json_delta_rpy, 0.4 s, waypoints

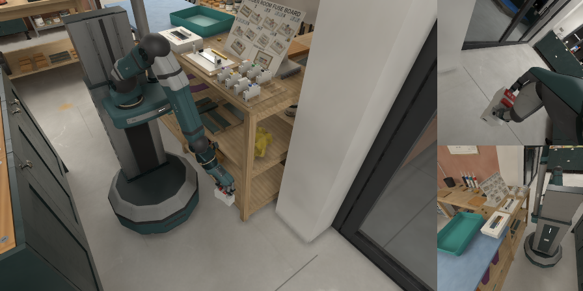R 585 152 623, 0 0 -100, 97 25 0, 27, tips 15 16 124, 15 70 125, 7 45 64. Base. Camera 1119 -213 1486, -61 39 -68, 56 82 -3

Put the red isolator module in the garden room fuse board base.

{"arm": {"position": {"x": 0.1, "y": 0.2, "z": 99.3}, "rotation": {"roll": -0.1, "pitch": 0.0, "yaw": -0.1}, "grip": 0.12, "thumb": {"thumb_x": 0.8, "thumb_y": 16.3, "thumb_z": -2.7}, "index": {"index_x": 2.2, "index_y": -15.9, "index_z": -4.0}, "middle": {"middle_x": 0.0, "middle_y": 0.0, "middle_z": -0.1}}}
